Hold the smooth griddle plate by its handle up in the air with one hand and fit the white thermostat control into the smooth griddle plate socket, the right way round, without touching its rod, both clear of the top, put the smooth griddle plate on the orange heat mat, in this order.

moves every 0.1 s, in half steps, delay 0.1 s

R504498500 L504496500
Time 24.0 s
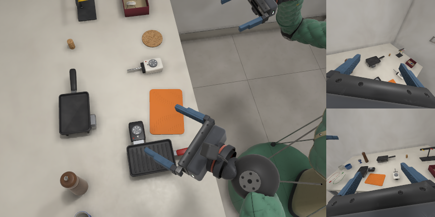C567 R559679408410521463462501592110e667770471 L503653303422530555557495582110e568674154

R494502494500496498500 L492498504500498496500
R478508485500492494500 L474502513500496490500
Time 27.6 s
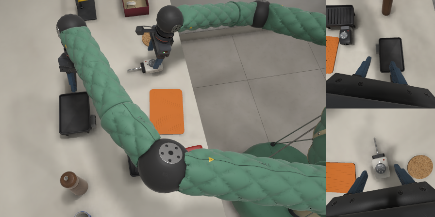C567 R498741407475597494476500597076e614737463 L435726364504588453400507504053e508660286

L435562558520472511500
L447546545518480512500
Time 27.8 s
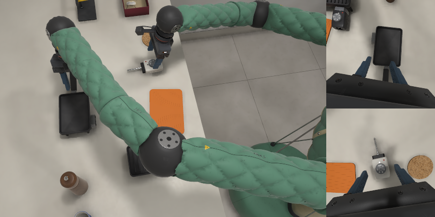C567 R497741406475597494476500597076e614737463 L427734370506592461400503493053e508667295

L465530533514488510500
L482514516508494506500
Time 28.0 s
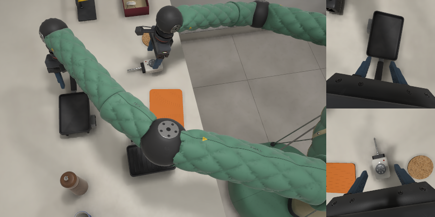C567 R497741406475597494476500597076e614737463 L423738374505594466401501487053e509671300

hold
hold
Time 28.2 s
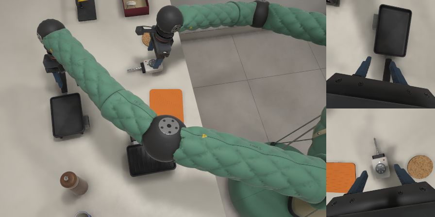C567 R498741406475597494476500597076e615737463 L422739375505594467401500486053e509672302

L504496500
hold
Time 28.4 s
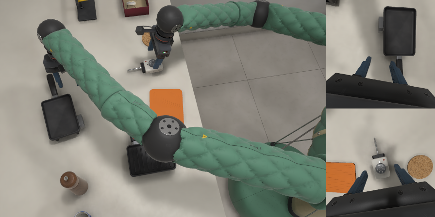C567 R498741406475597494476500597076e615737463 L422739375505594467401500487053e509672302

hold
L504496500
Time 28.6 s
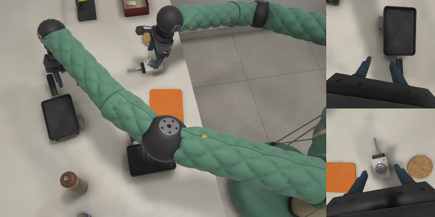C567 R498741406475597494476500597076e615737463 L422739375505594467401500487053e509672302

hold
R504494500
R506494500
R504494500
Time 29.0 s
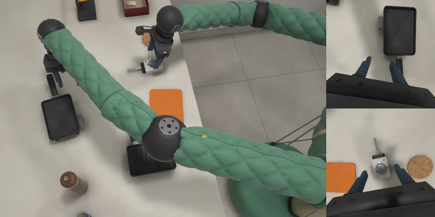C567 R498741406475597494476500597076e615737463 L422739375505594467401500487053e509672302

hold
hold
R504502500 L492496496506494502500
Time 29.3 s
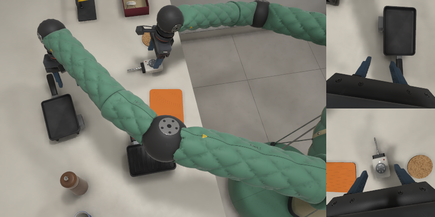C567 R498741406475597494476500597076e614737463 L422739375504594467401500487053e509672302

R504510500 L480496491512490504500
R504518500 L466496483518486506500e505520532
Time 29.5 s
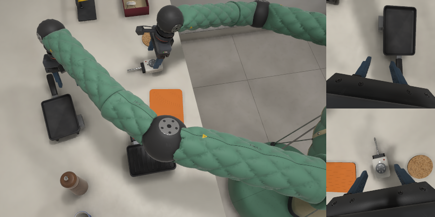C567 R498742406475597494476500597076e615738463 L420739374505595471401500484053e509672301

R504524498 L457496481522482505500e507524534
R504530498498502502500 L453494481524480507500
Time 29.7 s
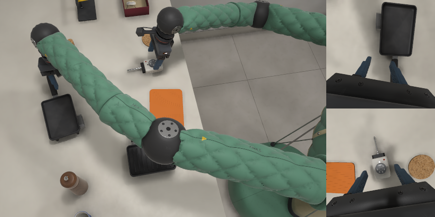C567 R498744406475597494476500597076e616739463 L415739373504597478402499478053e509672299

R504532500 L456502483524480507500
R502530500 L470526491516488504500
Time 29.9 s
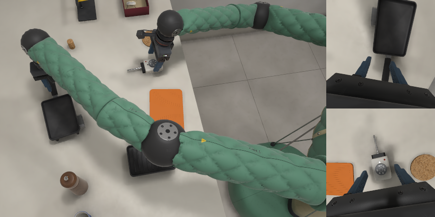C567 R498748406474596494477500597076e617741463 L410739371503599487404500470053e508674298

R500526500 L486554500508494502500
R500520502 L500562506
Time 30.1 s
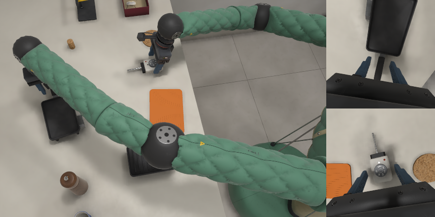C567 R498751406474596494477500597076e618743462 L406743370503600493406501467053e508679301

R502512502 L506556500
R502506500 L510536496
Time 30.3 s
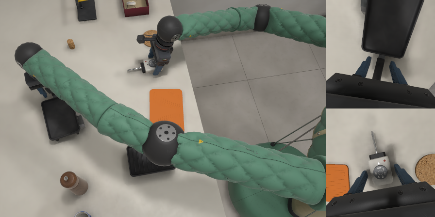C567 R498754406474596493477500597076e618743462 L405750371503600493406501466053e509683302

R502504498 L512520492
L510504494
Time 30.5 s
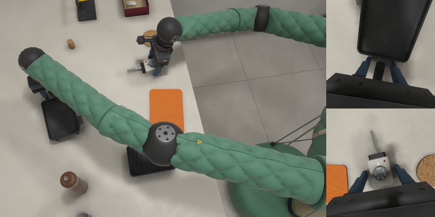C567 R498755406474596493477500597076e619744462 L405754370503600493406500466053e508684300

hold
hold
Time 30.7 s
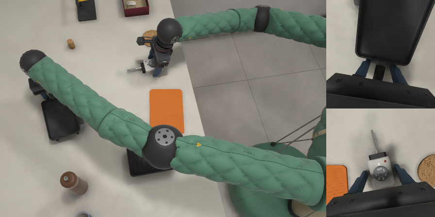C567 R498755406474596494477500597076e619744462 L406755370503600493406500466053e508684300

R500498502500500500460 L508496498500498500460
R502498500500500500460 L508496498500498500460
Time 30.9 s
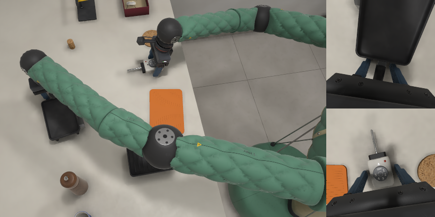C567 R498755406474596494477500597076e619744462 L406755370503600493406500466053e508684300

R502496500500500500460 L506494498500500502460
R502496500500500500460 L508494498500500502466
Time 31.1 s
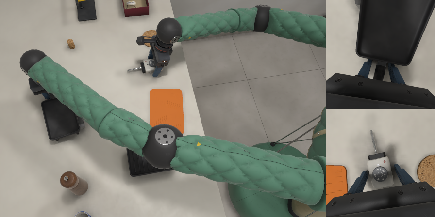C567 R498755406475596494477500597061e619744462 L406755370503600493406500466024e508684300

R502496500500500500460
R504496500500500500490
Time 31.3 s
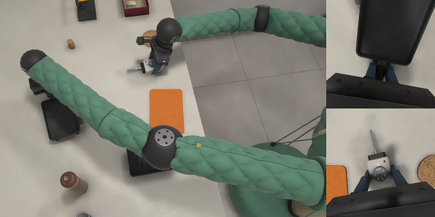C567 R498755406475597494477500597054e618744462 L406755370503600493406500466022e508684299

R504496500500500500490
R502496500500500500490
hold
